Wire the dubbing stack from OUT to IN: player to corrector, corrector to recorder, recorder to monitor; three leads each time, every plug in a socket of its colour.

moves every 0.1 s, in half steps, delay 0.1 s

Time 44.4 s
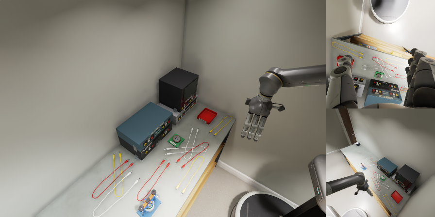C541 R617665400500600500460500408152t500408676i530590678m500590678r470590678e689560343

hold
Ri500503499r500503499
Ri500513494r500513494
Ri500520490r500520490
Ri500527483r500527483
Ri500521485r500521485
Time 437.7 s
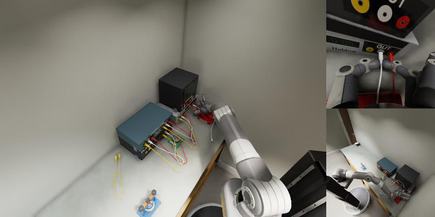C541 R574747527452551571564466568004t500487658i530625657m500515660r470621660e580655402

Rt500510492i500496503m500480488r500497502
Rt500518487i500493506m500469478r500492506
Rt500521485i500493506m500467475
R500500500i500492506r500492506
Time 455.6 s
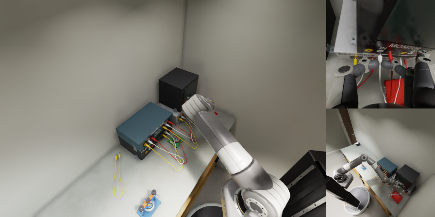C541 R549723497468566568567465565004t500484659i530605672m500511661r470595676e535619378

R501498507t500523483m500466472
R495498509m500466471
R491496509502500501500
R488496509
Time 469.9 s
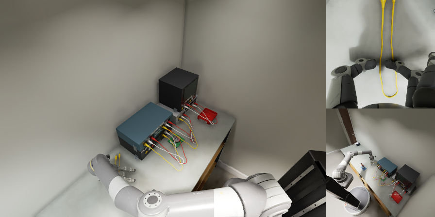C541 R421756368502598521599495511016t500479657i530624657m500518660r470622659e491656292

Rt500503501m500495500
Rt500503501m500495500
Rt500503501m500495500
Rt500504500m500495500
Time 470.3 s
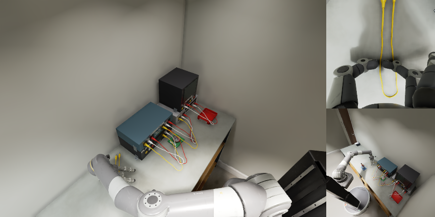C541 R421756367502598521599495511006t500483658i530624657m500512660r470622660e491656292

Rt500504500m500495500
Rt500504500
Rt500504500
Rt500504500m500495500
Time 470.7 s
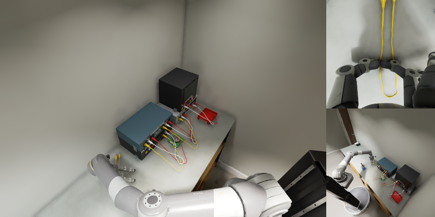C541 R421756367502598521599495511000t500487658i530624657m500508660r470622660e491656292

Rt500504500
Rt500504500
Rt500505497i500499501m500492495r500502498
Rt500513491i500494505m500479485r500499501
R500502500t500520485i500493506m500468473r500496504
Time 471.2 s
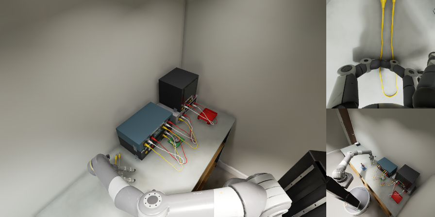C541 R421755367502598521599495511000t500488659i530624657m500507662r470622660e491655292

R500500500t500522483i500492506m500465470r500493506
Ri500492506r500492506
Rt500523483i500492506r500492506
R500500500i500492505m500465469r500492506
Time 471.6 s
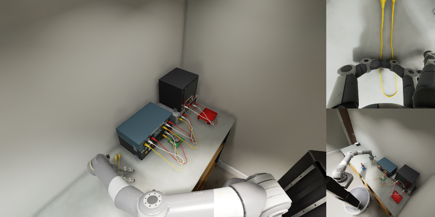C541 R422755367503598521599495511000t500489659i530614665m500507662r470617664e491656292

Ri500492505r500492506
Rt500523482i500492505
R495498488i500492505
R491492467502500501500i500492504
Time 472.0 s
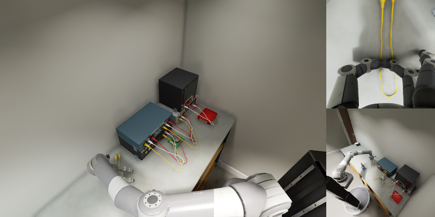C541 R422755367504598521599494511000t500489659i530604672m500507662r470614666e491655292

R488490448504498502500i500494503
R485492437506498501500i500495502
R484496434504498500500i500496502r500498501e511510451
R483498436505498498500t500520485i500495502m500468473r500498501
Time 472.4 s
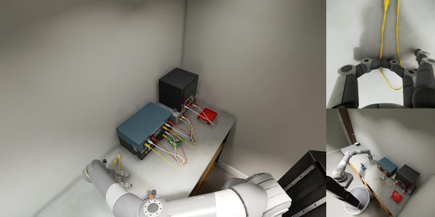C541 R419753358503597523599494511000t500489659i530597675m500507662r470609670e492655285

R483498436505498498500t500517487i500492503m500472478r500496502
R484500434504498497500t500514490i500493503m500476483r500493504
R486500442503498499500t500512492i500496501m500480486r500493504
R487500457503498499500i500501500
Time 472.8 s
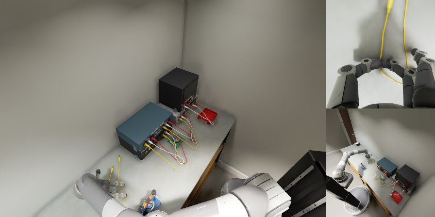C541 R416753343504596526599492513000t500489659i530590678m500507662r470605672e494657276

R491500470503498499500t500514490i500504498m500477483r500497502
R498502487t500516488i500505498m500474480r500498501
Rt500518487m500471477r500499500
Rt500520485m500468474r500500499
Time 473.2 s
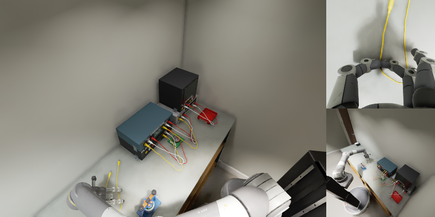C541 R414753337505596529599491514000t500489659i530592677m500507662r470602674e495658273

Rt500522483m500465470r500498501
Rt500523482i500501500m500464468r500496502
hold
Rt500520484i500504498m500469473r500499500
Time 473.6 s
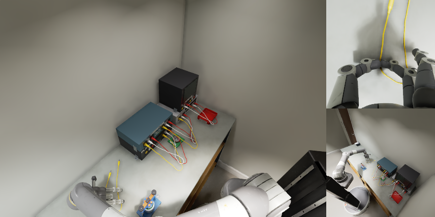C541 R414753336504596528599491514000t500489659i530594677m500507662r470602673e495658273

Rt500507493i500516491m500486487r500506497
Rt500492499i500524485m500507496r500517489
Rt500489499i500521487m500514498r500516489
Rt500487500i500514490m500516500r500513490
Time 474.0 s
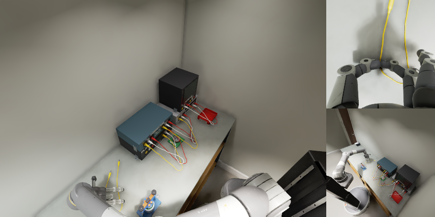C541 R414753336504596528599491514000t500486657i530613666m500509658r470612667e495658273

Rt500492501i500509493m500510502r500510492
Rt500497500m500503501r500507494
hold
Rm500499500
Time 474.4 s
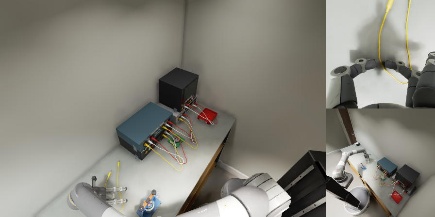C541 R414753336504596528599492514021t500477658i530625657m500521660r470624658e495658273

hold
R500486504502500501500
R499464511508500502500
R498454529517502502500
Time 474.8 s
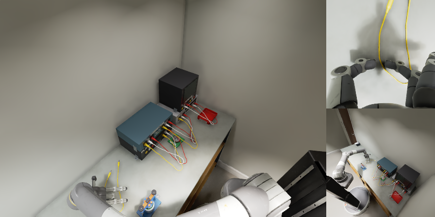C541 R414752337504596529599492514020t500477658i530625657m500521660r470625657e496658273

R498460549526502503500
R497474567533502502500
R496482573537502502500
R496490573537504502500
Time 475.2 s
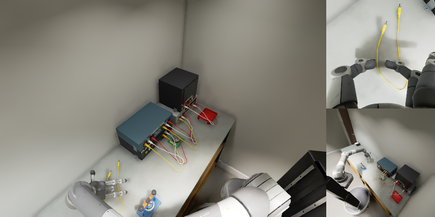C541 R413743349502587548599491511020t500477658i530625657m500521660r470625657e497661270

R494496568533502502500
R496500557526502503500
R497500542521502503500
R500500525513500501500
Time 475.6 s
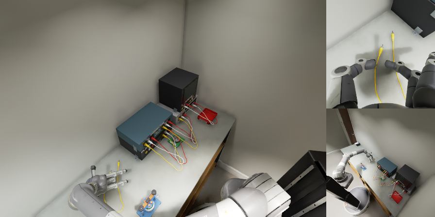C541 R412742362502576565599491507020t500477658i530625657m500521660r470625657e497669272

Re501516503
R499500502502500501500
hold
hold
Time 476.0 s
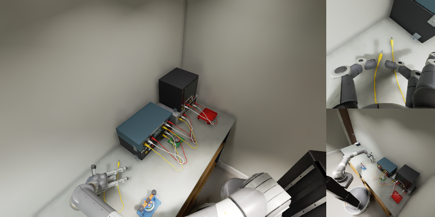C541 R412742366502572570599491506020t500477658i530625657m500521660r470625657e497673273

R502510505498502499500
R502526517497508501500
R502542526497512501500
R502548526498510499500
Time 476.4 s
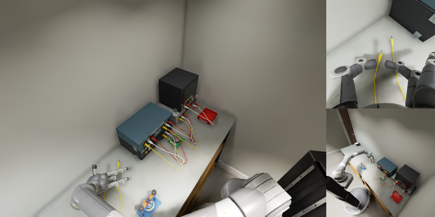C541 R413746368505572569600491502020t500477658i530625657m500521660r470625657e496675280

R502542522498506499500
R501534514
R502522508
hold
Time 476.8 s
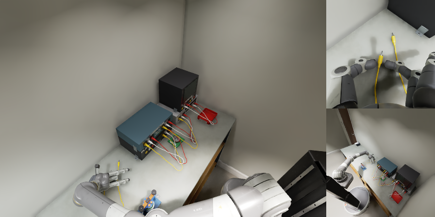C541 R413754372508573568600490498020t500477658i530625657m500521660r470625657e495679286

hold
Rt500505500m500495500
hold
Rm500495500
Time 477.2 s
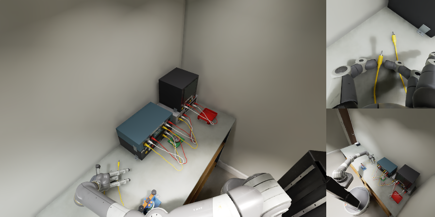C541 R413755372509573568599490498014t500480658i530625657m500517660r470625656e495679287

Rt500503500m500495500
Rt500503500m500495500
R500502500501502503500t500503500m500495500
Rt500504500m500495500
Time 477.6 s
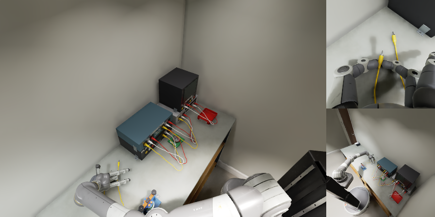C541 R413755372509573568599490498006t500483658i530625657m500512660r470625656e495679287

Rt500500499m500499499r500499501
Rt500508495i500497502m500485490r500495504
Rt500516489i500494505m500473480r500493506
Rt500521485i500493506m500467473
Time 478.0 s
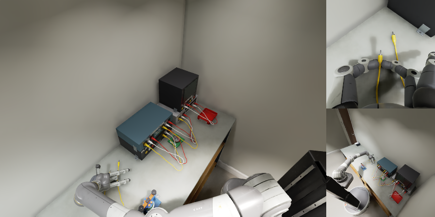C541 R413755372509573568599490498005t500484658i530623659m500511660r470625656e495679287

Ri500492506m500468474r500493506
R497502501t500523484i500492506m500466474r500493506
Ri500492506r500493506
Ri500492505r500493506
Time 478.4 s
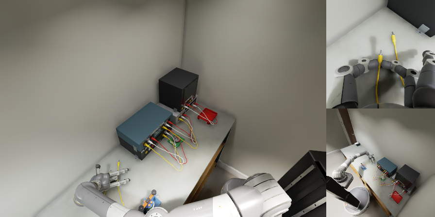C541 R413755372509573568599490498004t500484659i530614666m500511660r470624658e495679287

Rt500523483i500492505m500466472r500492506
R499502502i500492505
R499494502501500503500i500492505
R499470502501498503500
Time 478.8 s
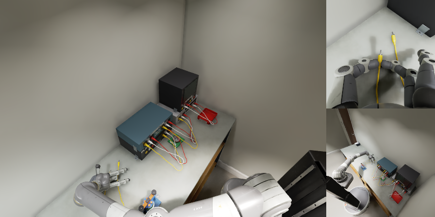C541 R413754372509573567599490498004t500484659i530604672m500511661r470622659e495679288

R500440500501496503500r500492506
R505412496502492501500t500521484m500468475r500492505
R507394495502490501500t500519487i500497501m500472480r500492505
R509388496503488499500t500515489i500496502m500477484r500492505e510440441
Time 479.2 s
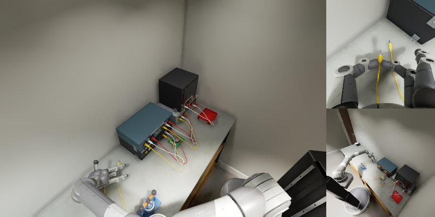C541 R414740372505573568600491502004t500484659i530599675m500511661r470611666e495672280

R511388497503486499500t500512492m500482488r500492505e516442442
R511390497504484500500t500514491m500479486r500492504
R509388496503484499500t500516489i500500499m500476483r500493504
R509390500503484499500t500518487i500501499m500473480r500495503
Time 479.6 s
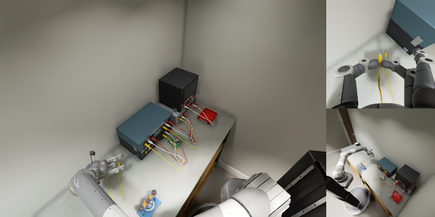C541 R416712371496572570598491516004t500484659i530595677m500511661r470601672e499654265

R509390505503482499500t500520486i500501499m500470477r500496503
R509390505504482500500t500522484i500499500m500467474r500495503
R508388507504484500500t500523483m500466472
R509390509503484499500
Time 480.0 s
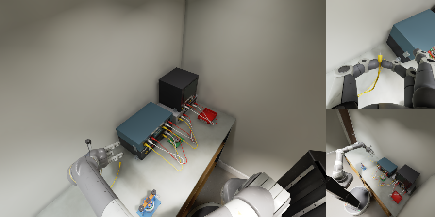C541 R417690372487570570596490527004t500484659i530595676m500511661r470597675e502641260

R508392514503482499500
R507390516503482502500
R507390516503482502500e524428506
R507390516502482501500e525428512
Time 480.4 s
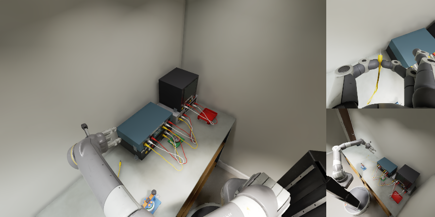C541 R418666374477569569591490540004t500484659i530594676m500511661r470595676e507623260

R510392515502482501500
R512390516502484501500
R513390514500484500500
R516392513500484500500
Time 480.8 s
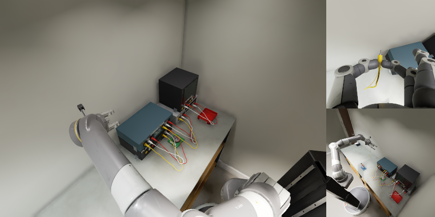C541 R420642377467568566585490552004t500484659i530594676m500511661r470595676e513607263

R517392514500486500500
R518390512500486500500
R519390511500486500500
R520390509500486500500t500521485i500499500m500469476r500499501
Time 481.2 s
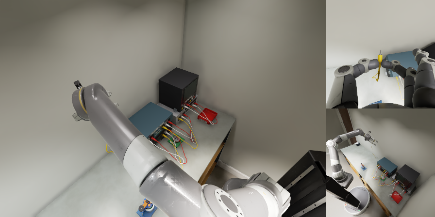C541 R424615380459568561577490563004t500484659i530594676m500511661r470595676e523589272

R520392509500486500500r500498501
R522392510498486499500t500519487i500499501m500472480
R522396510498486499500t500515489i500496502m500477484r500496501
R520406509498488499500t500512492m500482488r500496501
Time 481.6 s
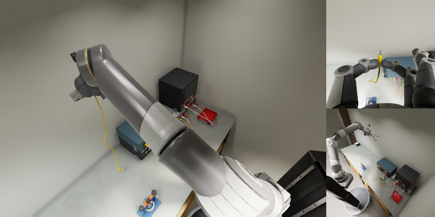C541 R429591382454568556570490571004t500484659i530593677m500511661r470592677e531579282

R518418505498490499500t500514490i500499500m500479486r500499500
R511440504t500516489i500502499m500476483r500502499
R510460503500496500500t500518487i500503499m500473480r500503499
R503482502t500518488m500474481
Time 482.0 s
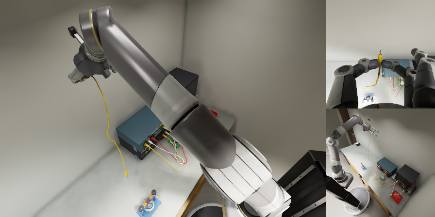C541 R432577383451569553566490574004t500484659i530592677m500511661r470592677e533575290

Rt500514490i500498501m500478485r500498501
Rt500512492m500482489r500498501
R500500500i500499500r500499500
Ri500502499r500502499
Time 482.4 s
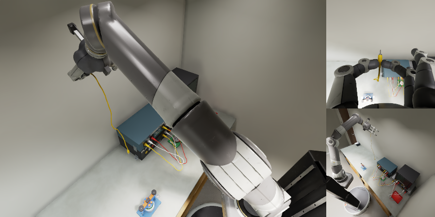C541 R432576383451569553566490575004t500484659i530591678m500511661r470591678e533575290

hold
hold
hold
hold
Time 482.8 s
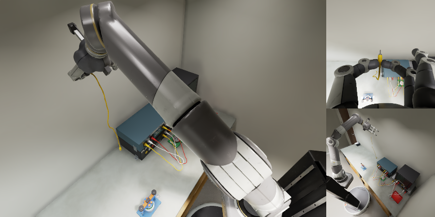C541 R432576383451569553566490574004t500484659i530593677m500511661r470593677e533575290

hold
hold
hold
hold
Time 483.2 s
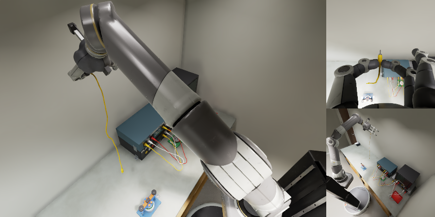C541 R432576383451569553566490574004t500484659i530593677m500511661r470593677e533575290

hold
hold
hold
hold
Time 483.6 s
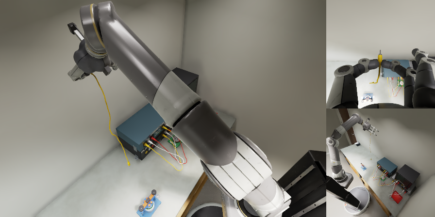C541 R432576383451569553566490574004t500484659i530593677m500511661r470593677e533575290

hold
hold
hold
hold
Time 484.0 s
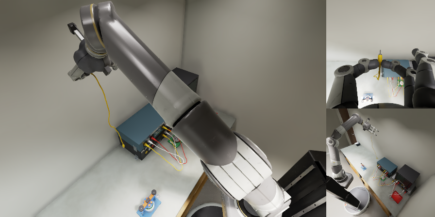C541 R432576383451569553566490574004t500484659i530593677m500511661r470593677e533575290

hold
hold
hold
hold
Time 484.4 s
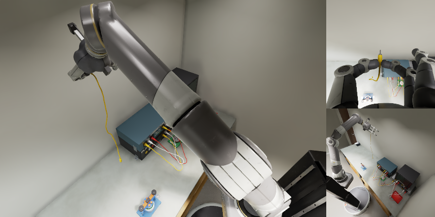C541 R432576383451569553566490574004t500484659i530593677m500511661r470593677e533575290

hold
hold
hold
hold
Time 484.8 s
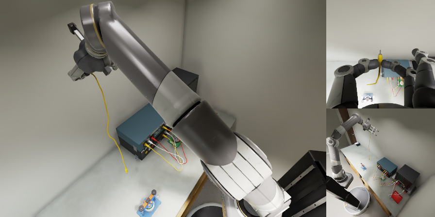C541 R432576383451569553566490574004t500484659i530593677m500511661r470593677e533575290

hold
hold
hold
hold
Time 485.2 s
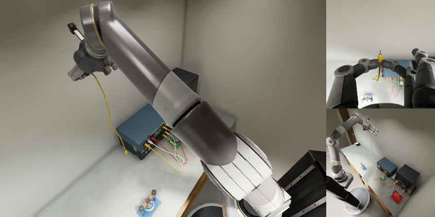C541 R432576383451569553566490574004t500484659i530593677m500511661r470593677e533575290

hold
hold
hold
hold
